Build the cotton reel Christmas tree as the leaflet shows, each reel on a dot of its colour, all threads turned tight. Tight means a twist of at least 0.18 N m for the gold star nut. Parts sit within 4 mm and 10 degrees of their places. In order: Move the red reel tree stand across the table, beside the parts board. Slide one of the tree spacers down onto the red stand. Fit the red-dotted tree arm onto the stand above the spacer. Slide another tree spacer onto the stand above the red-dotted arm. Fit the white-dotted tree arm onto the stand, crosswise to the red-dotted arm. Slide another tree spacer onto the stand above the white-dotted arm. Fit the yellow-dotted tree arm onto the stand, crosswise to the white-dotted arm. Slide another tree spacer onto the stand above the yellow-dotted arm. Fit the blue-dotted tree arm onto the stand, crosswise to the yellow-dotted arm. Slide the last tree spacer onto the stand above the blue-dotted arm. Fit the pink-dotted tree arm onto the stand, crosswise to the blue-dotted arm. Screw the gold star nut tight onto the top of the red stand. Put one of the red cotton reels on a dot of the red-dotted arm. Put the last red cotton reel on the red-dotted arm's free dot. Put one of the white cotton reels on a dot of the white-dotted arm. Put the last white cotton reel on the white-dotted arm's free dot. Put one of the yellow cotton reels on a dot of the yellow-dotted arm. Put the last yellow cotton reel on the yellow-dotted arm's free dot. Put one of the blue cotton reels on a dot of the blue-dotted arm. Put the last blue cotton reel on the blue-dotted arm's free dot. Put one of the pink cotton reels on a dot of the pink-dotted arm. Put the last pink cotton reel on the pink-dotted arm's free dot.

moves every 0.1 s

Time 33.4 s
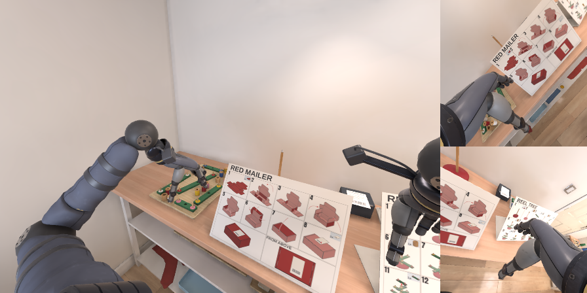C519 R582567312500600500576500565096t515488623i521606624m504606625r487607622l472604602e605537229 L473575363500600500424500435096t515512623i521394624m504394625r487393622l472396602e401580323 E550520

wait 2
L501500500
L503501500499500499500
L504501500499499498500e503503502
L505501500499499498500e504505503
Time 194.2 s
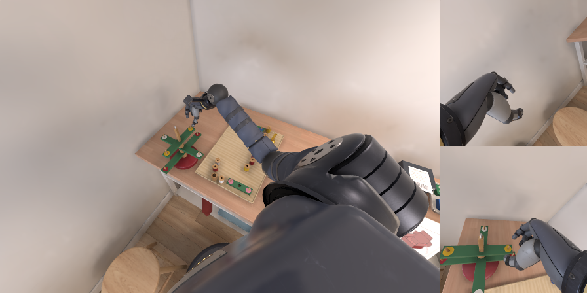C553 R464635390470594487450496586026t515518624i515576626m506543574r490540566l478539559e542618320 L373630223483597520563526427026t515482624i515425626m507456574r490460566l478461560e405540133 E460554

R529489516498527502500
R529492514499527502500
R530495513499527502500
R531497512499527502500
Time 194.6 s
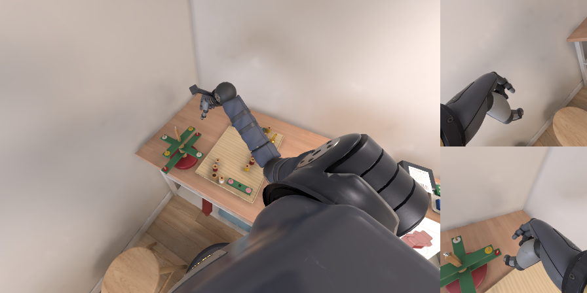C553 R477631397463593499489497599026t515518624i515576626m506543574r490540566l478539559e543621315 L373630223483597520563526427026t515482624i515425626m507456574r490460566l478461560e405540133 E460554

R530498510500527503500
R530500508500527503500
R531501507500528502500
R531502506501528502500
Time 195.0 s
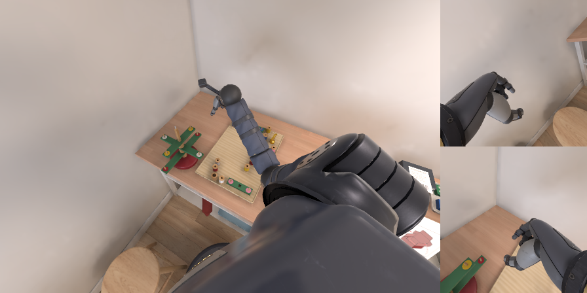C553 R491630402462591515531498595026t515518624i515576626m506543574r490540566l478539559e540624310 L373630223483597520563526427026t515482624i515425626m507456574r490460566l478461560e405540133 E460554

R531503505501527502500
R531504504501527502500
R530504503501527502500
R530504501501527502500e497501499
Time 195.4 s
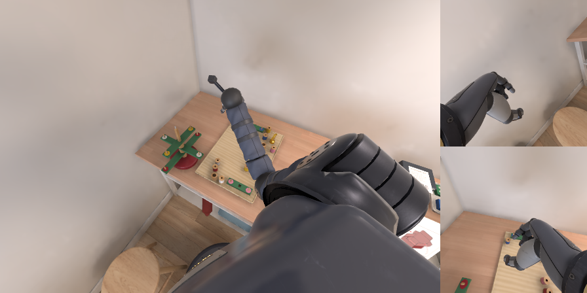C553 R505632404468589531567498574026t515518624i515576626m506543574r490540566l478539559e535626305 L373630223483597520563526427026t515482624i515425626m507456574r490460566l478461560e405540133 E460554

R530505500501527502500e505500502
R531506499502527501500e499500501
R530508498502528501500e499499501
R529511497502528501500e502498503
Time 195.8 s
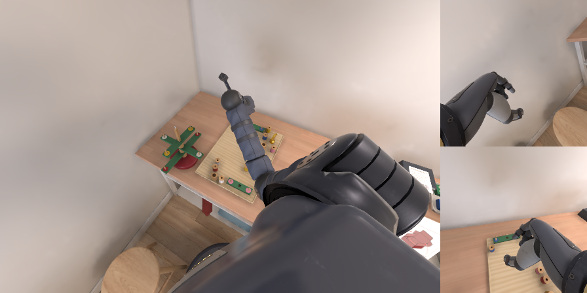C553 R517633405480588543590499545026t515518624i515576626m506543574r490540566l478539559e536626306 L373630223483597520563526427026t515482624i515425626m507456574r490460566l478461560e405540133 E460554

R529515495503527501500e498500500
R528519493503527501500e492501498
R528525491502528500500e490501497
R528532489502528500500
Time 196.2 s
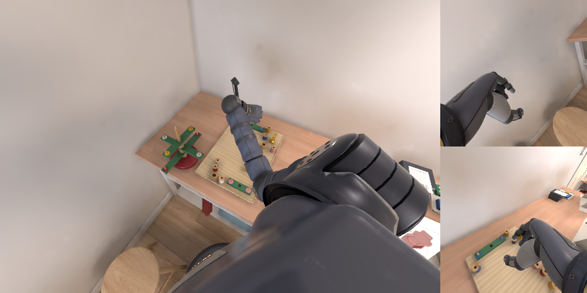C553 R533643402502585552600499498026t515518624i515576626m506543574r490540566l478539559e534626305 L373630223483597520563526427026t515482624i515425626m507456574r490460566l478461560e405540133 E460554

R527539488503527500500
R526544486503527499500
R524547485502526499500
R521549486502523499500
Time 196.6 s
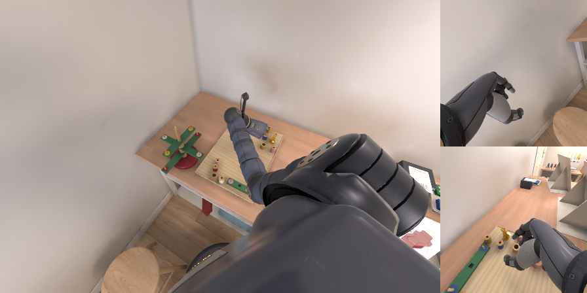C553 R545662396523583550591500458026t515518624i515576626m506543574r490540566l478539559e529626305 L373630223483597520563526427026t515482624i515425626m507456574r490460566l478461560e405540133 E460554

R517544488502518499500
R510533492501512500500
R505520496500506500500
R502507499500502500500
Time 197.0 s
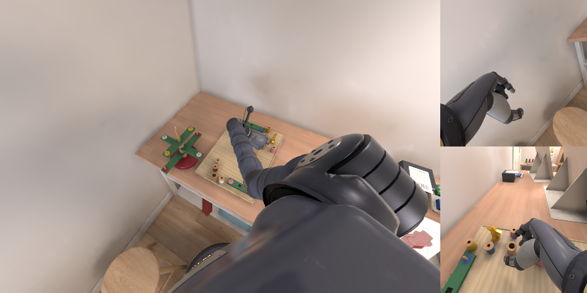C553 R551677392534582546581500441026t515518624i515576626m506543574r490540566l478539559e527624308 L373630223483597520563526427026t515482624i515425626m507456574r490460566l478461560e405540133 E460554

hold
hold
hold
hold
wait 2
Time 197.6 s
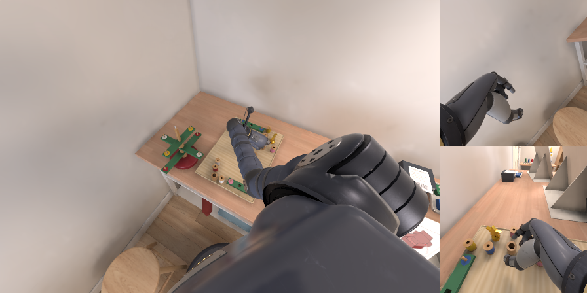C553 R551677392534582546581500441026t515518624i515576626m506543574r490540566l478539559e527624308 L373630223483597520563526427026t515482624i515425626m507456574r490460566l478461560e405540133 E460554

R504505498t500502500i500498500
R508511497
R508517497
R507518498
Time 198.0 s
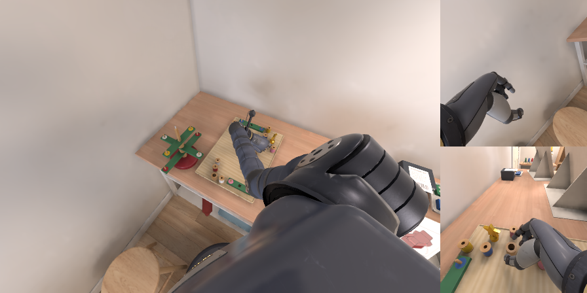C553 R554682391534582546581500441024t515520624i515574626m506543574r490540566l478539559e528624308 L373630223483597520563526427026t515482624i515425626m507456574r490460566l478461560e405540133 E460554

R504515499
R501511499
R499506499
hold
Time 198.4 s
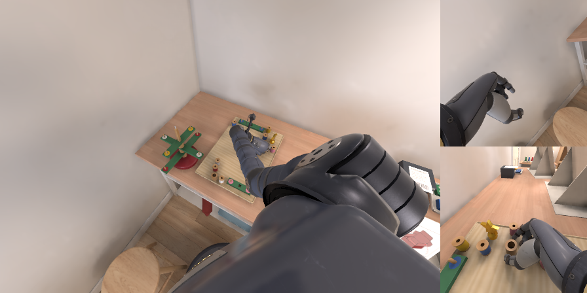C553 R555686391534582546581500441024t515520624i515574626m506543574r490540566l478539559e529624309 L373630223483597520563526427026t515482624i515425626m507456574r490460566l478461560e405540133 E460554

R500500500
hold
Rt500504500i500494500
Rt500505500i500493500
Ri500493500
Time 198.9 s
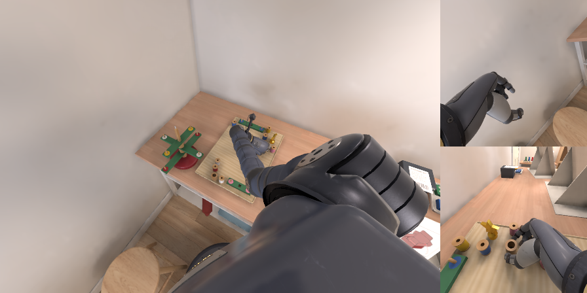C553 R555686391534582546581500441018t515523624i515569626m506543574r490540566l478539559e528624309 L373630223483597520563526427026t515482624i515425626m507456574r490460566l478461560e405540133 E460554

Rt500504500i500493500
Rt499504500i500493500
Rt500504500i501492500
Rt500504499i500494498
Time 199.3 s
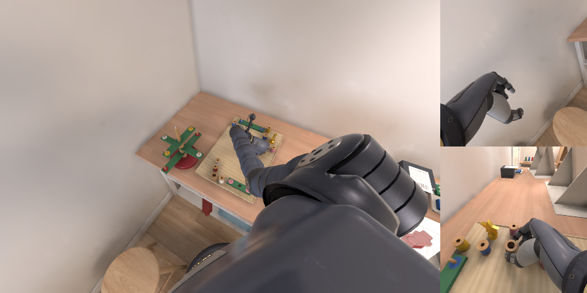C553 R555686391534582546581500441014t515525625i515565627m506543574r490540566l478539559e528624309 L373630223483597520563526427026t515482624i515425626m507456574r490460566l478461560e405540133 E460554

Rt501510497i501490496m500500498r500500498l501500499
Rt502516496i502486495m501500497r500500497l501500497
Rt502516496
Ri502486496m500500497r500500497
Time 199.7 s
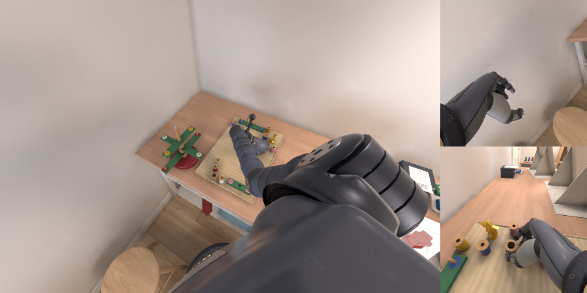C553 R555686391534582546581500441013t515526624i515564625m507543572r490540563l479539557e529624309 L373630223483597520563526427026t515482624i515425626m507456574r490460566l478461560e405540133 E460554

Rm500500497r500500497l501501498
R500499500i502485495m500500497l501501498
R499493500m500500497r500500497l500501498
R498485500500499500500
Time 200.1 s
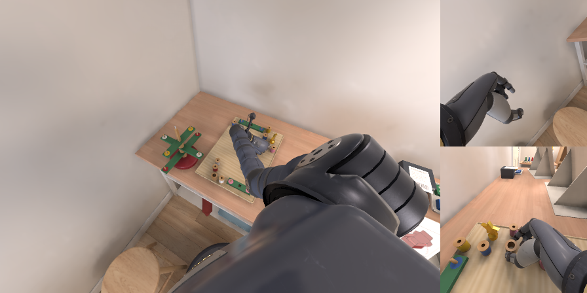C553 R554684391534582546581500441013t515526624i515564625m507544568r490540560l479540554e528624308 L373630223483597520563526427026t515482624i515425626m507456574r490460566l478461560e405540133 E460554

R491477498500495500500m500500497r500501497l500500498e503507485
R482471496500491500500e502509479
R473464494500487500500m500500497l500501498e500509475
R466458494501483500500
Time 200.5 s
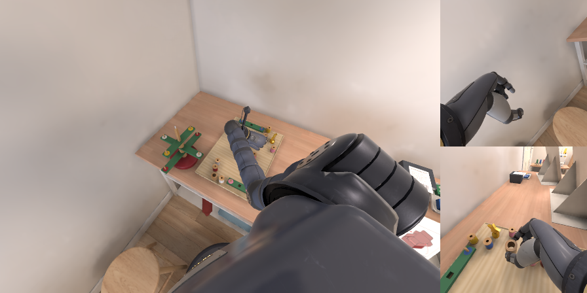C553 R545670389525582551589500455013t515526624i515563625m507544565r490541557l479541552e529628300 L373630223483597520563526427026t515482624i515425626m507456574r490460566l478461560e405540133 E460554

R463457493501481500500i502486496m500501498r499501499
R462458493500481500500
R462459494500482499500
R461460494500483499500m500501499r500501499l500501499
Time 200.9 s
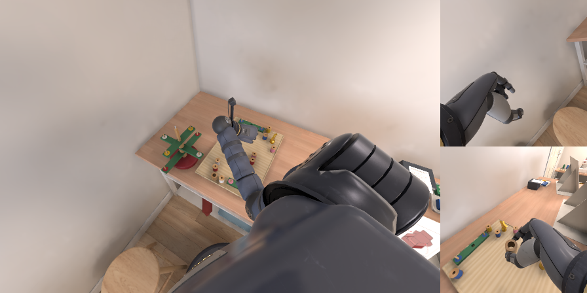C553 R530653386512582556598500479013t515526624i515563625m507544563r490542557l478541552e528630292 L373630223483597520563526427026t515482624i515425626m507456574r490460566l478461560e405540133 E460554

R458463494500482500500e496500496
R456465494500482500500e496499499
R455469494500482500500e492499500
R452473494501481500500e489498501
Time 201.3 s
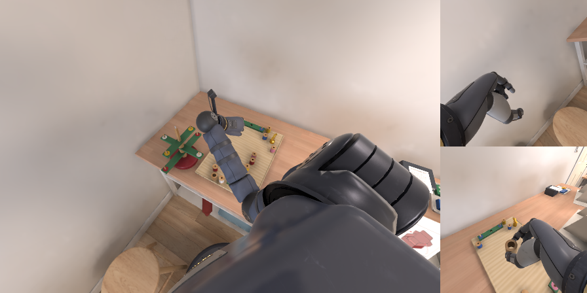C553 R507636383494582557600500510013t515526624i515563625m507545562r490542556l478542551e525629291 L373630223483597520563526427026t515482624i515425626m507456574r490460566l478461560e405540133 E460554

R449477494500481500500e488498502
R448480493500481500500e486496503
R447482494500482501500e489496508
R447485494500482501500e494495515
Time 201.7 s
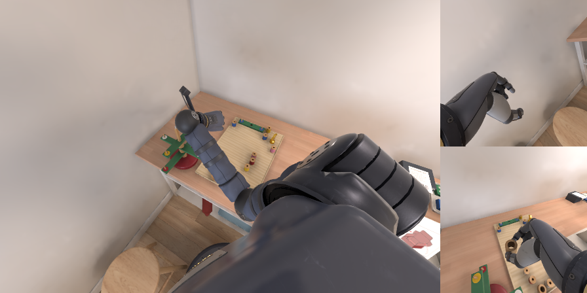C553 R483628379478582553593500537013t515526624i515563625m507545562r490542556l478542551e519628293 L373630223483597520563526427026t515482624i515425626m507456574r490460566l478461560e405540133 E460554

R447488494500481500500e491495514
R446490494500481500500e485494508
R447491494500482501500e483493508
R450493494500484501500e490492515
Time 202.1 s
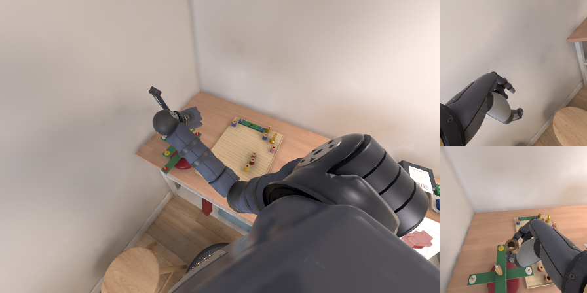C553 R458623376465582545579500561013t515526624i515563625m507545562r490542556l478542551e513625298 L373630223483597520563526427026t515482624i515425626m507456574r490460566l478461560e405540133 E460554

R462497495500488500500e495493514
R477501498500492500500e497496507
R489502499500496501500
hold
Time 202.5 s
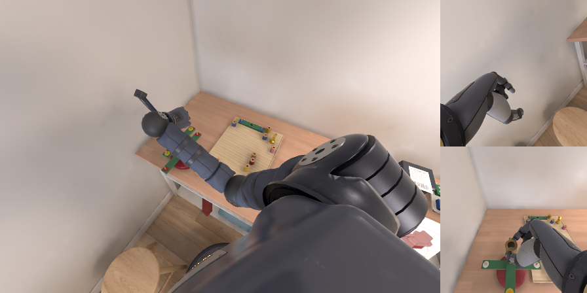C553 R449623374460582542572500569013t515526624i515563625m507545562r490542556l478542551e511623301 L373630223483597520563526427026t515482624i515425626m507456574r490460566l478461560e405540133 E460554

hold
R501500500500499500500
hold
hold
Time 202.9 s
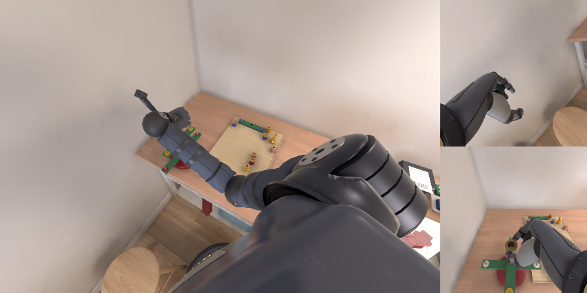C553 R449623375460582541572500570013t515526624i515563625m507545562r490542556l478542551e512623301 L373630223483597520563526427026t515482624i515425626m507456574r490460566l478461560e405540133 E460554

hold
R500505502
R500510502
R500512502
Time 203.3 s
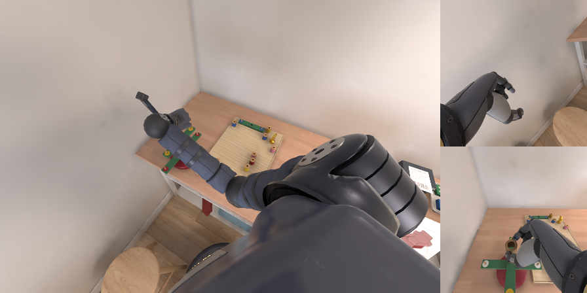C553 R449626375460582541572500570013t515526624i515563625m507545562r490542556l478542551e512624301 L373630223483597520563526427026t515482624i515425626m507456574r490460566l478461560e405540133 E460554

R500512501
R500512500e504501501
R500512500e507501504
R500512500e507501505
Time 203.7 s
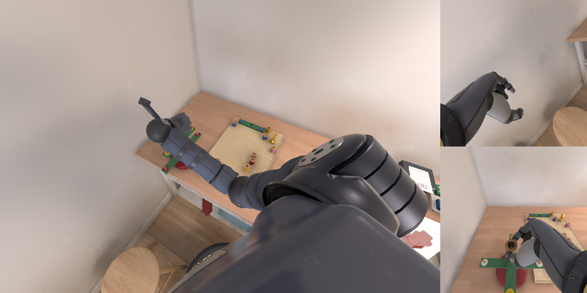C553 R449632375460582541572500570013t515526624i515563625m507545562r490542556l478542551e515624301 L373630223483597520563526427026t515482624i515425626m507456574r490460566l478461560e405540133 E460554

R501515500e509500505
R500523500e513500509
R500531500e516499512
R501532500e515499512
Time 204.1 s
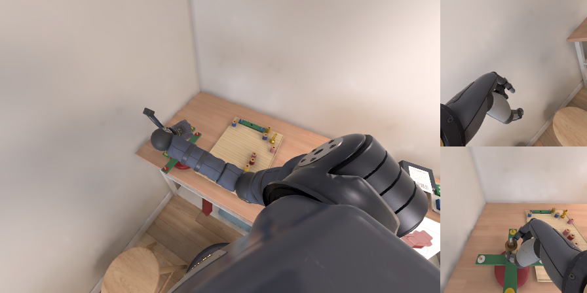C553 R449643375460582542572500569013t515526624i515563625m507545562r490542556l478542551e520624305 L373630223483597520563526427026t515482624i515425626m507456574r490460566l478461560e405540133 E460554

R501528500e511498510
R500520500e507498508
R500512500e504498506
R500506500e501499503
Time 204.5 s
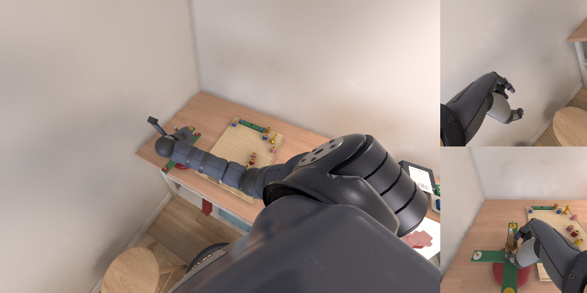C553 R449651375460582542572500569013t515526624i515563625m507545562r490542556l478542551e524624308 L373630223483597520563526427026t515482624i515425626m507456574r490460566l478461560e405540133 E460554

Re500500501
hold
hold
Rt501511497i501489497
Rt500504499i500496499e500498503
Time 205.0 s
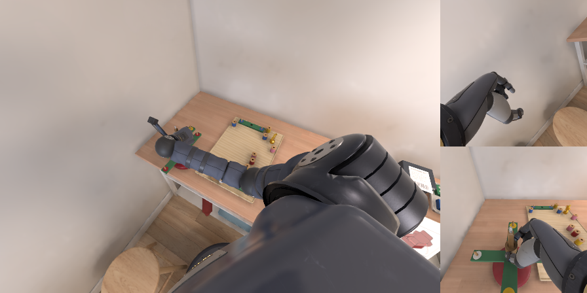C553 R449651375460582541572500570013t515526624i515564626m507545562r490542556l478542551e524624308 L373630223483597520563526427026t515482624i515425626m507456574r490460566l478461560e405540133 E460554

Rt500499500i500501500
Rt500498500i500502500e501498505
Rt500497500i500503500
Rt500496500i500504500
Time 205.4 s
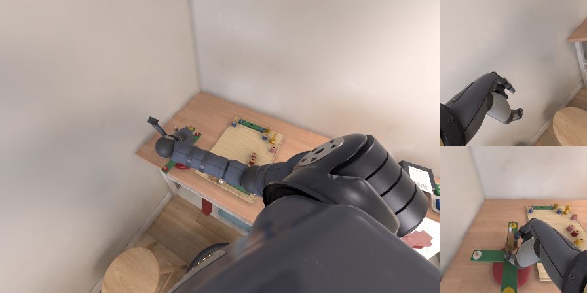C553 R449651375460582541572500569017t515523624i515566626m507545562r490542556l478542551e525623310 L373630223483597520563526427026t515482624i515425626m507456574r490460566l478461560e405540133 E460554

R500499500t500492500i500510500m500499505r500500503l500498503
Rt500496500i500508500m500498507r500499504l500499504
Rm500499508r500498507l500499504
Rm499500506r500500504l500499502
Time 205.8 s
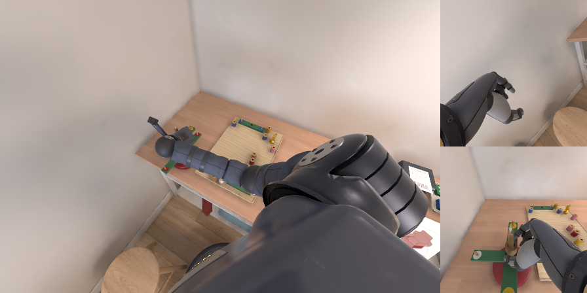C553 R449651375460582541572500570026t515518624i515575626m507543569r490541560l478541554e525623310 L373630223483597520563526427026t515482624i515425626m507456574r490460566l478461560e405540133 E460554

R500499500m499500505r500500504l501498504
R500494500r500500502e500497506
R501488500m500500502r500500502l501499504e501496508
R503484498r500500502e502498505
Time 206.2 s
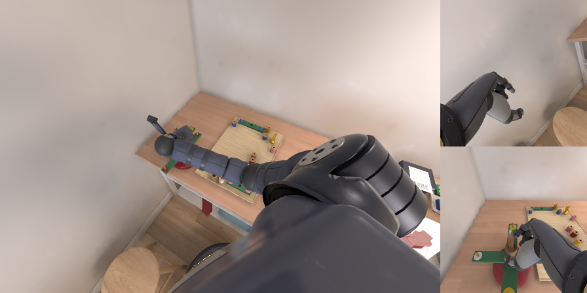C553 R449648375460582542572500569026t515518624i515576626m506543574r490541564l479539558e525622312 L373630223483597520563526427026t515482624i515425626m507456574r490460566l478461560e405540133 E460554

R506483496e503500501
R514480498499500499500r500499501e508502499
R522475503499499499500
R529469515498497498500
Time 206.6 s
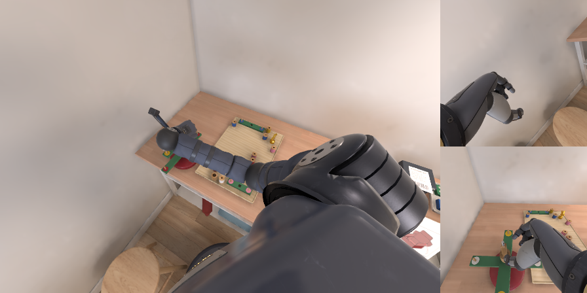C553 R455639375460582540571500570026t515518624i515576626m506544574r490540566l479539560e529622313 L373630223484597520563526427026t515482624i515425626m507456574r490460566l478461560e406540133 E460554

R535467526498496498500
R540472532498496498500
R544479534497496497500e534486520
R547485533497495497500e538485517
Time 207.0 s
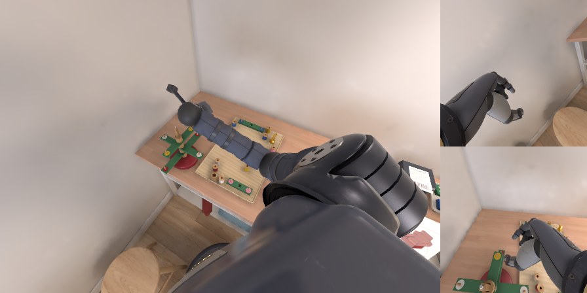C553 R472627388461585535567500574026t515518624i515576626m506544574r490540566l479539560e542617321 L373630223483597520563526427026t515482624i515425626m507456574r490460566l478461560e405540133 E460554

R550490532498495497500e540486511
R551496531498496497500e541485507
R552498530498496497500e540484505
R552500530498496497500e538483503
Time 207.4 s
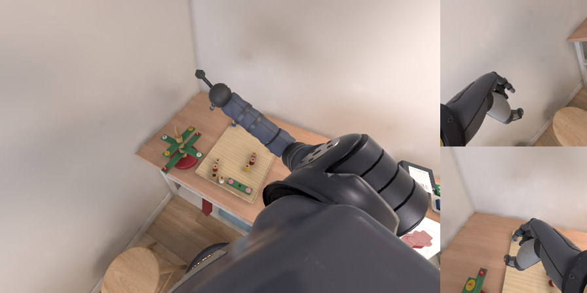C553 R494624402463588529561500579026t515518624i515576626m506544574r490540566l479539560e559611325 L373630223483597520563526427026t515482624i515425626m507456574r490460566l478461560e405540133 E460554

R551503530498496497500e535483501
R550510529498496497500e531484499
R548517528498496497500e527486497
R544527525498496497500
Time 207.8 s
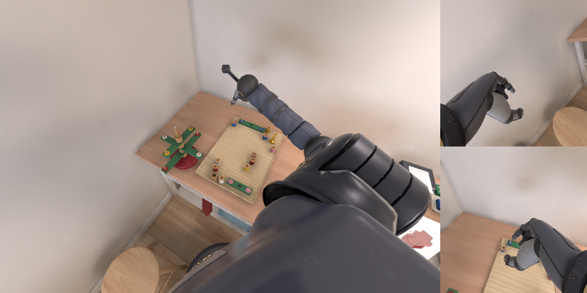C553 R516629415465591523556500583026t515518624i515576626m506544574r490540566l479539560e573603325 L373630223483597520563526427026t515482624i515425626m507456574r490460566l478461560e405540133 E460554

R539537522499497498500
R533545519499498498500
R528550516499498498500
R524553514499498498500
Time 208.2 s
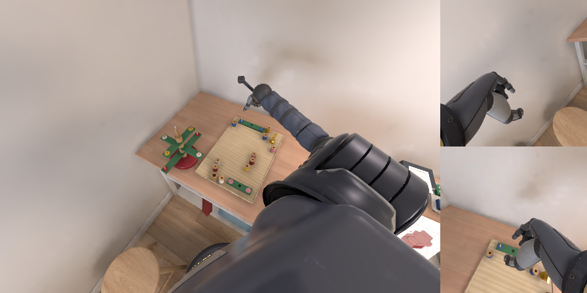C553 R530644423467592520552501585026t515518624i515576626m506544574r490540566l479539560e576603323 L373630223483597520563526427026t515482624i515425626m507456574r490460566l478461560e405540133 E460554

R521554512499498498500
R517554510500498498500
R514553507
R509542505500499499500
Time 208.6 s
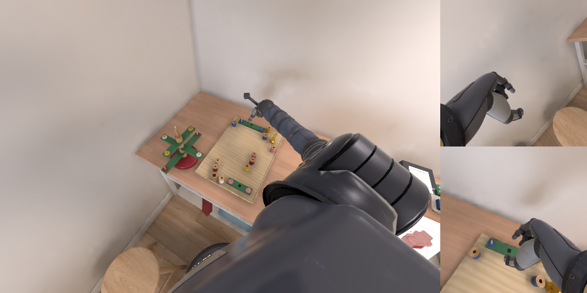C553 R541671429468593518550500587026t515518624i515576626m506544574r490540566l479539560e569607324 L373630223483597520563526427026t515482624i515425626m507456574r490460566l478461560e405540133 E460554

R504529503
R500515501
hold
hold
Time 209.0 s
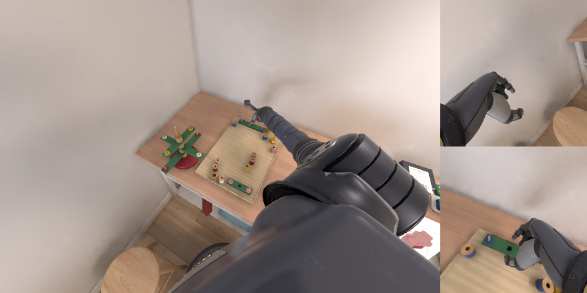C553 R542678430469593518549500587026t515518624i515576626m506544574r490540566l479539560e565608326 L373630223483597520563526427026t515482624i515425626m507456574r490460566l478461560e405540133 E460554

R500500499
hold
hold
hold
R501506502
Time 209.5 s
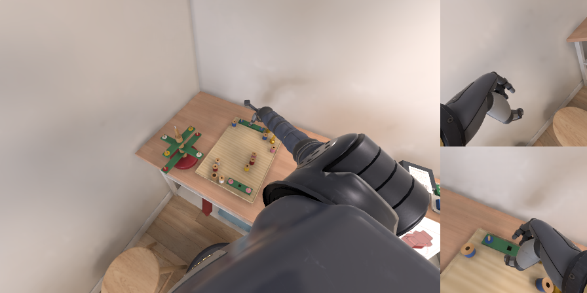C553 R542678430469593518549500587026t515518624i515576626m506544574r490540566l479539560e565608326 L373630223483597520563526427026t515482624i515425626m507456574r490460566l478461560e405540133 E460554

R503513504
R503517504
R503519504
R502516503
